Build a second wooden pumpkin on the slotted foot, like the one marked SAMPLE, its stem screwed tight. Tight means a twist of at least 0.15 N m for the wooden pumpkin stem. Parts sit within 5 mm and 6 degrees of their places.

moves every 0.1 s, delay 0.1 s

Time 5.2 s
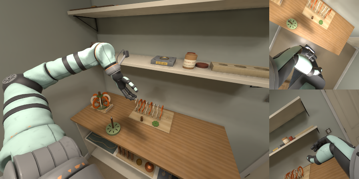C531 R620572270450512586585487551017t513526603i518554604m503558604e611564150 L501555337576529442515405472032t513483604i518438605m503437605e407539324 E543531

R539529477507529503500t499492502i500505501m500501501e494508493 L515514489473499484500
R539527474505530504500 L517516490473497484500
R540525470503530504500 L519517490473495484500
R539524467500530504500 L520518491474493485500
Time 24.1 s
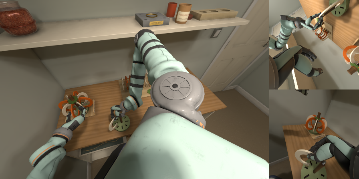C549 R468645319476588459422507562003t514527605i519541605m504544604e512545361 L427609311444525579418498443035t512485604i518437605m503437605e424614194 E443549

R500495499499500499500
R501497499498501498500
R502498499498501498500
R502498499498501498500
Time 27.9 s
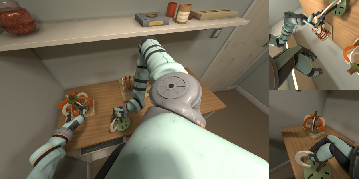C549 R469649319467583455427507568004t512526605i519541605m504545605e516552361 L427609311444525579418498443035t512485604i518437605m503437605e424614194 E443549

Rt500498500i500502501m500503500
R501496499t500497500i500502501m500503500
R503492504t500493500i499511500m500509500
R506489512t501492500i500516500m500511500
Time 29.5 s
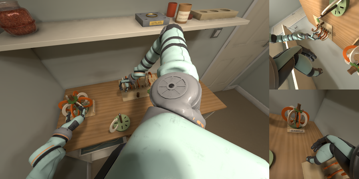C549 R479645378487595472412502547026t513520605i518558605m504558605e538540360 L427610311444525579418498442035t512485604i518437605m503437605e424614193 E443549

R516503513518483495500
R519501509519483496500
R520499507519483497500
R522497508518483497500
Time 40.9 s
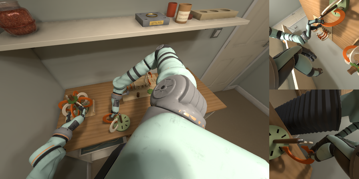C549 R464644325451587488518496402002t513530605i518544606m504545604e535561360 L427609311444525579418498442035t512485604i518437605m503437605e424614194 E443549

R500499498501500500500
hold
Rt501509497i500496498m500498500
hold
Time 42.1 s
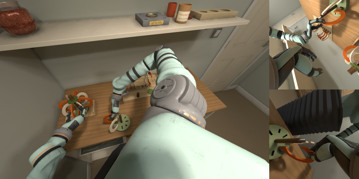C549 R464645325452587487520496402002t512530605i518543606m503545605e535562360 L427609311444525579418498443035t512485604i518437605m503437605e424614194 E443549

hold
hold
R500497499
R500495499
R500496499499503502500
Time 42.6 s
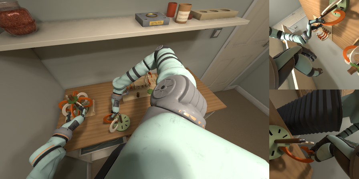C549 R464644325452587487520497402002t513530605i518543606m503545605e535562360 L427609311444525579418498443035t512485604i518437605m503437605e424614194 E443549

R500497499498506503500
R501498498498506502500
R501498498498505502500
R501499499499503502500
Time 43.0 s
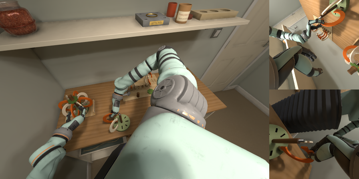C549 R464644325448585489512494401002t513530605i518543606m503545605e537562360 L427609311444525579418498443035t512485604i518437605m503437605e424614194 E443549

hold
hold
hold
R500498498
R501498497
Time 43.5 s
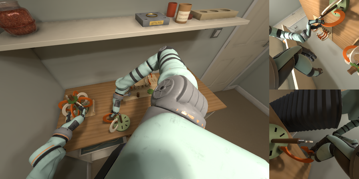C549 R464644325447584489511494401002t513530605i518543606m503545605e539562359 L427609311444525579418498443035t512485604i518437605m503437605e424614194 E443549

Rt503510497i499498499m500497498
R501498498499500500500e503503499
Re502504499
hold
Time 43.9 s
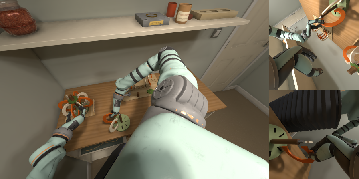C549 R465644325447584488511493401002t513529605i518543606m503545604e539563359 L427609311444525579418498443035t512485604i518437605m503437605e424614194 E443549

hold
hold
R500498498502498500500
R500498498504496499500
R500498499504496498500
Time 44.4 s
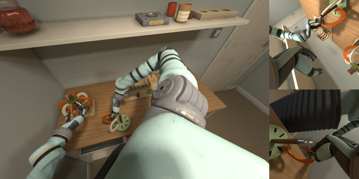C549 R464644325447584489513495401002t513529605i517543606m503545604e539563359 L427609311444525579418498443035t512485604i518437605m503437605e424614194 E443549

R500498499503497499500
hold
R500498498501500499500
hold
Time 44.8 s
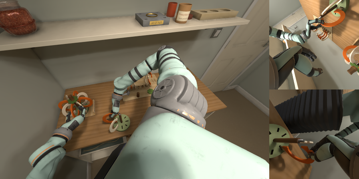C549 R464643325449585490516498401002t513529605i517543606m503545604e538562360 L427609311444525579418498442035t512485604i518437605m503437605e424614194 E443549

R501499498500500500500
Rt501510497
hold
R500498499
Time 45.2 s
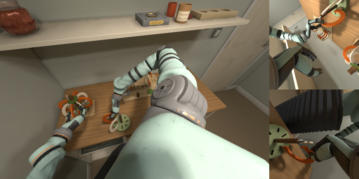C549 R464644325449586490516498401002t513529605i517543606m503545604e537561360 L427609311444525579418498443035t512485604i518437605m503437605e424614194 E443549

hold
R500500499501499500500
hold
R501501498
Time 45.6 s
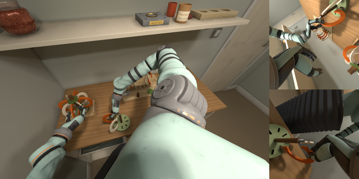C549 R464644325449586490517499401002t513530605i517543606m503545604e537562360 L427609311444525579418498443035t512485604i518437605m503437605e424614194 E443549

R501502498
R500502499
R500501499
hold
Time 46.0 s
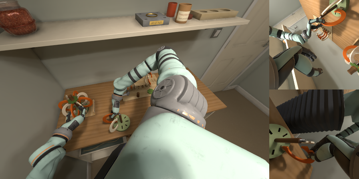C549 R464645325449586490517499401002t512530605i517543606m503545604e537562360 L427609311444525579418498443035t512485604i518437605m503437605e424614194 E443549

hold
R501498499
R501496499
R501496499500501500500
R501497499499502500500
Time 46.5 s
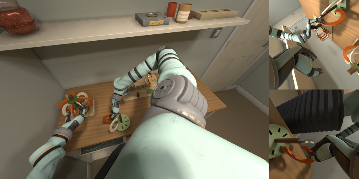C549 R464644325449586490517499401002t513530605i517543606m503545604e537562360 L427609311444525579418498443035t512485604i518437605m503437605e424614194 E443549

hold
hold
R500498499500501500500
hold
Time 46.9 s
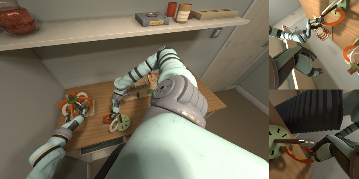C549 R465644325449586491515498401002t513530605i517544606m503545604e538562360 L427609311444525579418498443035t512485604i518437605m503437605e424614194 E443549

hold
R500499498500499499500
R500499498499498499500
hold
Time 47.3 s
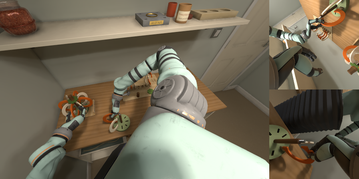C549 R464644325450586490515497401002t513530605i517544606m503545604e537562360 L427609311444525579418498442035t512485604i518437605m503437605e424614194 E443549

R500500499
R500501499
R501502498
hold
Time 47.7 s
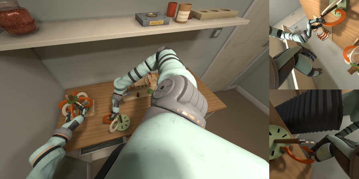C549 R464645325450586489516497401002t513530605i517544606m503545604e537563360 L427609311444525579418498443035t512485604i518437605m503437605e424614194 E443549

hold
hold
R500502499
R500505499
R500505499
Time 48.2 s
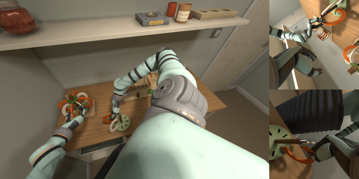C549 R465646325450586489516497401002t513530605i517544606m503545604e537564359 L427609311444525579418498443035t512485604i518437605m503437605e424614194 E443549

R500505499
hold
R501499498
hold
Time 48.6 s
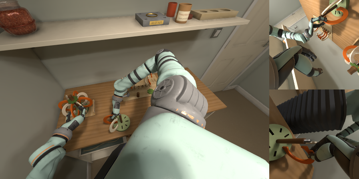C549 R464649325450586489516497401002t513530605i517544606m503545604e536565359 L427609311444525579418498443035t512485604i518437605m503437605e424614194 E443549

hold
hold
Re506511496
Re514521492
Re516526489
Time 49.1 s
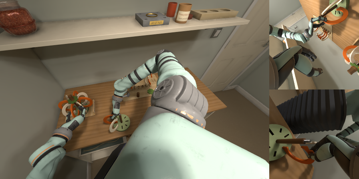C549 R465649325450586489516497401002t513530605i517544606m503545604e538567358 L427609311444525579418498443035t512485604i518437605m503437605e424614194 E443549

Re516530486
Re515531484
R500499498e513533481
Re511535478
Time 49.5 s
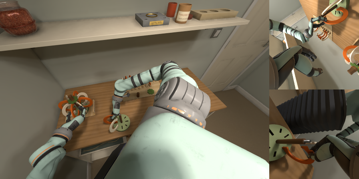C549 R465649325450586489516496401002t513530605i517544606m503545604e545580353 L427609311444525579418498443035t512485604i518437605m503437605e424614194 E443549

Re508537475
R500499499e505538472
Re501537469
Re497530472
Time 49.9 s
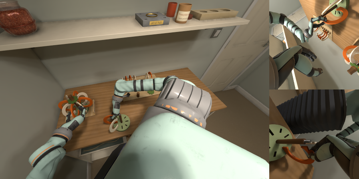C549 R465649325450586489516496401002t513530605i517544606m503545604e549595342 L427609311444525579418498443035t512485604i518437605m503437605e424614194 E443549

hold
hold
hold
hold
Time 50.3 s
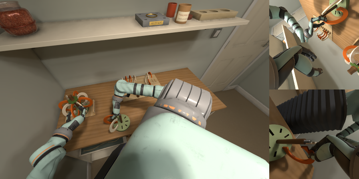C549 R465649325450586489516497401002t513530605i517544606m503545604e549603335 L427610311444525579418498443035t512485604i518437605m503437605e424614194 E443549

R500499499t501508498i500498499
Rt500504499i500499500m500499500
Rt500499500i500501500m500501500
hold
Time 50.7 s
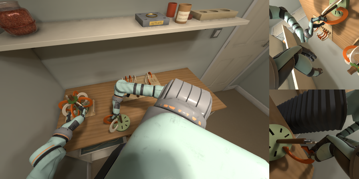C549 R464649325450586489516497401002t512529605i518544606m503545604e549603335 L427609311444525579418498443035t512485604i518437605m503437605e424614194 E443549

R500498498t500498500i500502501m500502500
R500496499t501498500i500505501m500503500
R501489499500502500500t501496499i500507500m500505500
R501482500500504500500t501491500i499514500m500511501e506496502
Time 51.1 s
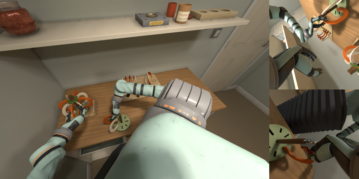C549 R464649325450586489516497401007t512527605i517545606m503547604e549603335 L427609311444525579418498443035t512485604i518437605m503437605e424614194 E443549

R499475504501509499500t500493500i500515500e508494503
R499472509501514499500t500496500i500509499
R503478516500516500500
R509485525500517500500
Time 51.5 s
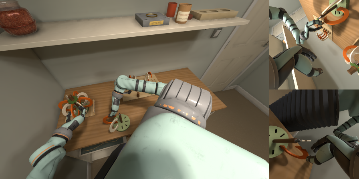C549 R464639328450587497502498400026t513520605i517559606m503557605e553600336 L427609311444525579418498443035t512485604i518437605m503437605e424614194 E443549

R517492536500519500500
R523498544501521500500i500499500
R524500548501522499500
R522500550501523499500e514497493
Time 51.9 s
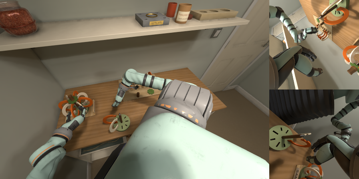C549 R471636344452587511473498404026t513520605i517559605m503558605e562596335 L427609311444525579418498443035t512485604i518437605m503437605e424614194 E443549

R520499551501523499500
R518498551501523499500
R518496552501524499500
R518495552501524499500
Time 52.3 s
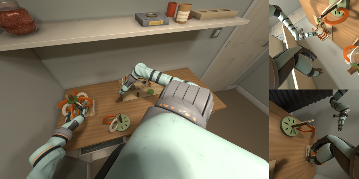C549 R480636368460587527442498419025t513520605i517558605m503558605e567594334 L427609311444525579418498443035t512485604i518437605m503437605e424614194 E443549

R519496552501524499500
R519497551501524499500
R517501548501523499500
R513505544501521499500
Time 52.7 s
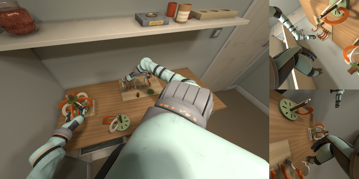C549 R488634392473588539417499445025t513520605i517558605m503558605e566591336 L427609311444525579418498443035t512485604i518437605m503437605e424614194 E443549

R507509536500517499500
R503511528500513499500
R501511518501509499500
R499508509
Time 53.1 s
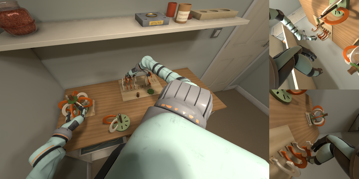C549 R492639409485589544405499468025t513520605i517558605m503558605e560592339 L427609311444525579418498442035t512485604i518437605m503437605e424614193 E443549

R499503503501502499500
hold
hold
hold
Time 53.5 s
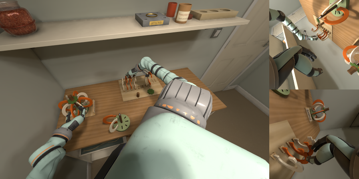C549 R492641412488588545404501472025t513520605i517558605m503558605e558593340 L427609311444525579418498442035t512485604i518437605m503437605e424614193 E443549

R499503502501500501500t500503500i501498500m500497500
R498508505t500505500i501495500m500495500
R498511506500500501500t500505500m500495500
R498511506t500505500i500495500m500495500
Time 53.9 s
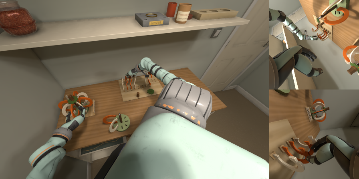C549 R492643414487588546404500472021t513522605i518556605m503556605e555594340 L427609311444525579418498442035t512485604i518437605m503437605e424614194 E443549

R498508504t500504500i500495500m500495500
R499504502t500504500i500495500m500495500
R500501500t500504500i500495500m500495500
Rt500505500i500495500m500495500
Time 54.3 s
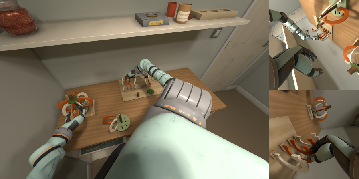C549 R491648416486588545404499472012t513527605i518551605m503551605e551595341 L427609311444525579418498442035t512485604i518437605m503437605e424614193 E443549

Rt499505500i500495500m500494500
Rt499505500i500494500m500495500
Rt500503499i499498499m500499499
Rt501508497i499496498m501498498
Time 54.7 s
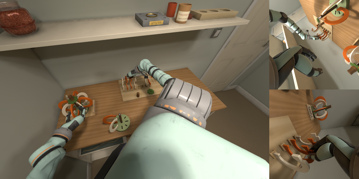C549 R491648416486588546404499472003t513530605i518546606m503546606e550596341 L427609311444525579418498443035t512485604i518437605m503437605e424614193 E443549

Ri499497498
Rt501512497i500495498m501495499
R501495499t501511497
R501491499
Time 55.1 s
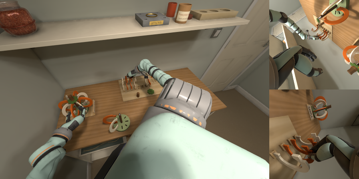C549 R491648416486588546404500472002t513530605i518544606m504545605e550596341 L427609311444525579418498443035t512485604i518437605m503437605e424614193 E443549

R500487499
R500485498
R500486498
R501489499
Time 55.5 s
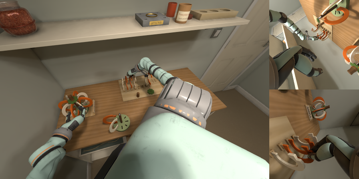C549 R491645416486588546404500472002t513529605i518543606m504544606e552594342 L427609311444525579418498443035t512485604i518437605m503437605e424614193 E443549

hold
R500497499
hold
hold
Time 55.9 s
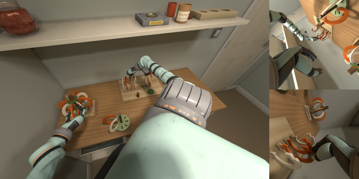C549 R491641416487588546404500472002t513529605i518543606m504544606e553593342 L427609311444525579418498442035t512485604i518437605m503437605e424614193 E443549

R502496490
R505494480
R507492470
R508491460t502512497
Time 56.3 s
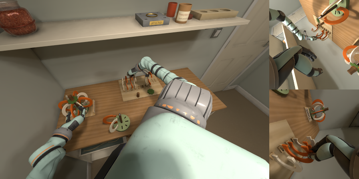C549 R493640411487588546404500473002t513529605i518543606m504544606e558593340 L427609311444525579418498443035t512485604i518437605m503437605e424614193 E443549

R508490451500500500500e535500475
R505490446
R497493446500500501500
R488496447501501501500
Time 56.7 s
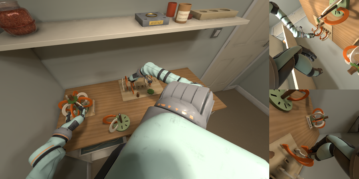C549 R495637393487588546404500473002t513529606i518543606m504544606e573592329 L427609311444525579418498443035t512485604i518437605m503437605e424614193 E443549

R479498449503503501500e505517475
R471499451505505502500e492530471
R468499451506505502500e484534469
R469499451504504501500e480533468
